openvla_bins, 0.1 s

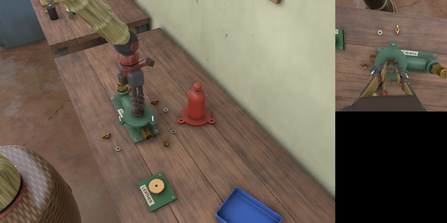R -122 -28 1096, 4 69 72, -59 -57 58, 25. Camera 902, -3 -69 -72

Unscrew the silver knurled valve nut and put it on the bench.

128 128 128 128 128 128 67
